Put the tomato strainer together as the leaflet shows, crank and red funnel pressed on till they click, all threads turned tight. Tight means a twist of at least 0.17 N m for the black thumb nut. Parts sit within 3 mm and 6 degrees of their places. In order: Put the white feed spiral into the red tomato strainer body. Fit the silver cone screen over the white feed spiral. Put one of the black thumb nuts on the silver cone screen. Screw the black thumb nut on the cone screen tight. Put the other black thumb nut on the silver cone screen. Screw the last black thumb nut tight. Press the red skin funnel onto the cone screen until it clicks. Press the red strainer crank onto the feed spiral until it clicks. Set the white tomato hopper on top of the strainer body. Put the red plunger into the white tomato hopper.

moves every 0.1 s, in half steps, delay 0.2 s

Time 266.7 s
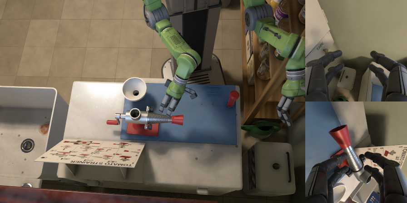C569 R484808354462573443466432435038t518473647i518527647m482527647r482473647e476779456 L601756324514558419401500483064t519540647i518460647m482460646r482540647e582764437

hold
R498502501
hold
hold
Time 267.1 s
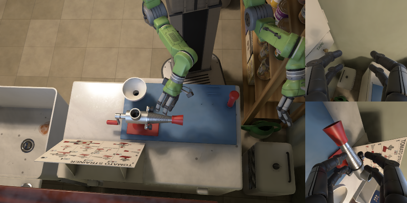C569 R482808355462570440462428441038t518473647i518527647m482527647r482473647e473780461 L601756325514558419401500483064t519540647i518460647m482460646r482540647e582765437

hold
hold
R498502501 L498502501
hold
hold
R500502500
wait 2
B493498500
B482494501
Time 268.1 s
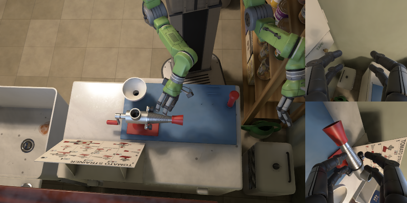C569 R482808355462570440463428441038t518473647i518527647m482527647r482473647e473780461 L601756324514558419401500483064t519540647i518460647m482460646r482540647e582765437

B469489501
B458486501
B448483501
B441480502
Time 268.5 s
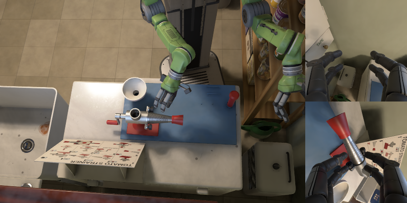C569 R478808362461570440463429441038t518473647i518527647m482527647r482473647e470780467 L598757331514558420402500483064t519540647i518460647m482460646r482540647e578765443

B439479502
B439480502
B443481501
B449483501
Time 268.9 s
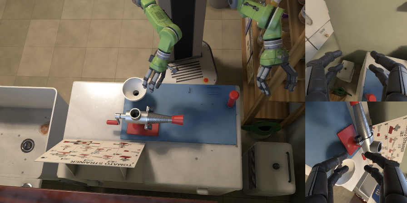C569 R465808386462570439463428441038t518473647i518527647m482527647r482473647e458780488 L585756357515557419402500482064t519540647i518460647m482460646r482540647e567765465

B458486501
B469490501
L503506495 B482494501
hold
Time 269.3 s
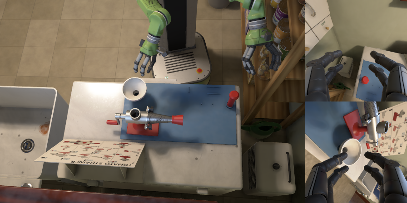C569 R455808405462570439463428441038t518473647i518527647m482527647r482473647e447780508 L575755376515557419402500482064t519540647i518460647m482460646r482540647e556765486

hold
hold
hold
hold
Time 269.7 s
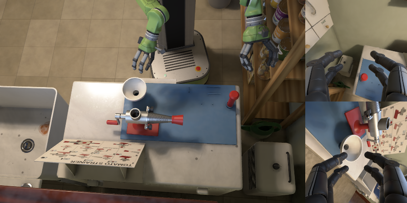C569 R455808406462570439463428441038t518473647i518527647m482527647r482473647e445780513 L575756378515558420402500482064t519540647i518460647m482460646r482540647e554765490

hold
hold
hold
hold
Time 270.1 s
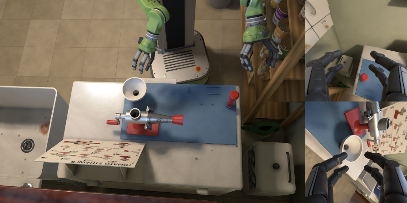C569 R455808407462570439463428441038t518473647i518527647m482527647r482473647e445780512 L574756378515557420402500482064t519540647i518460647m482460646r482540647e554765490

R500520500t500501500i500499500m500499500r500501500
R498540504
R497558505
R497568505
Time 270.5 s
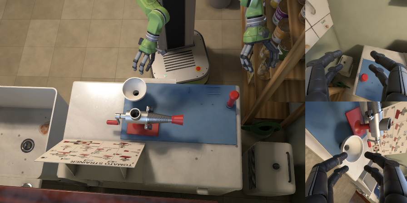C569 R455811406462570439463428441037t518474647i518527647m482527647r482473647e445780513 L575756378515558420402500482064t519540647i518460647m482460646r482540647e554765490

R498566504
R500558503
R500542503
R497530503498500501500
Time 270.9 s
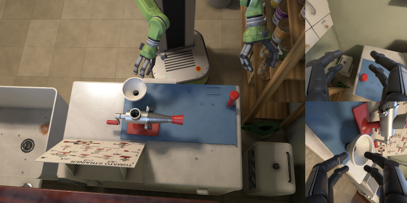C569 R454824407462570439463428441036t518474647i518526647m482526647r482474647e444782514 L574756378515558420402500482064t519540647i518460647m482460646r482540647e554765490

R498518504
hold
hold
R500500500
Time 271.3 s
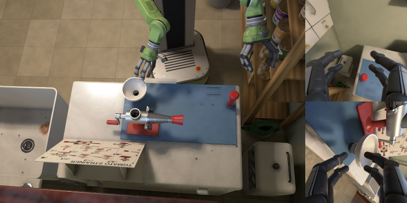C569 R454829407461569439464428441036t518474647i518526647m482526647r482474647e444783515 L574756378515558420402500482064t519540647i518460647m482460646r482540647e554765490

R499502498
R495508494
R490516488
R486522483500500497500
R485526482
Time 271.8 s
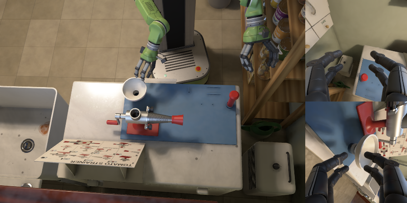C569 R453830406462569439464428441036t518474647i518526647m482526647r482474647e444784514 L574756378515558420402500482064t519540647i518460647m482460646r482540647e554765490

R486526480
R487524482
R490520485
R491518489
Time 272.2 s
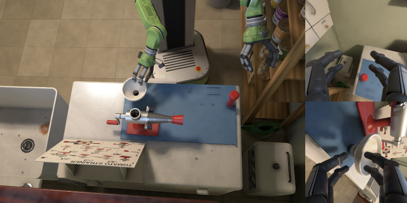C569 R450835402462570439463428441036t518474647i518526647m482526647r482474647e446785512 L574756378515558420402500482064t519540647i518460647m482460646r482540647e554765490

R492512491
R495510494
hold
hold
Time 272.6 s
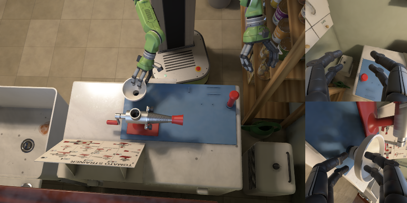C569 R449838399462570439463428441036t518474647i518526647m482526647r482474647e448786510 L574756378515558420402500482064t519540647i518460647m482460646r482540647e554765490

hold
Rt500505500i500495500m500494500r500505500
hold
Rt500505500i500495500m500494500r500505500
Rt500505500i500495500m500494500r500505500
Rt500505500i500495500m500494500r500505500
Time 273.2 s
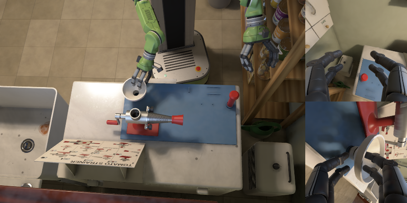C569 R448838399463570439463428441028t518478647i518522647m482521647r482478647e448786510 L574756378515558420402500482064t519540647i518460647m482460646r482540647e554765490

Rt500505500i500495500m500494500r500505500
Rt500505500i500495500m500494500r500505500
Rt500505500i500495500m500494500r500505500
Rt500505500i500495500m500494500r500505500
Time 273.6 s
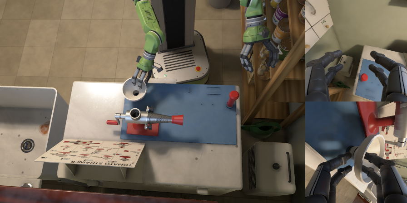C569 R448838399463570439463428441018t518484647i518518647m482516647r482483647e448786510 L574756378515558420402500482064t519540647i518460647m482460646r482540647e554765490

Rt500505500i500495500m500494500r500505500
Rt500505500i500495500m500494500r500505500
Rt500505500i500495500m500498499r500506500
Rt500501500i500497500r500506500
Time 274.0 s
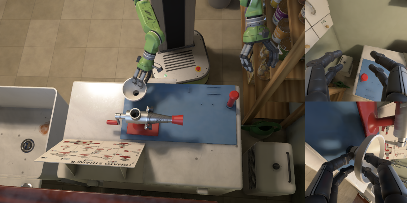C569 R448838399463570439463428441005t518491647i518511647m482508647r482489647e448786510 L574756378515558420402500482064t519540647i518460647m482460646r482540647e554765490

Rt500511494i500484492m500482491r500516492
Rt500522487i500469481m500465479r500529481
Rt500529480i500460469m500456466r500539469
Ri500461471m500458468r500538471
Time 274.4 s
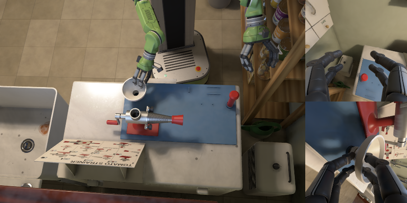C569 R448838399463570439463428441000t518493647i518509647m482508647r482493647e448786510 L575756378515558420402500482064t519540647i518460647m482460646r482540647e554765490

hold
Rt499527482
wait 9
R500498503
R500492503
R501484502
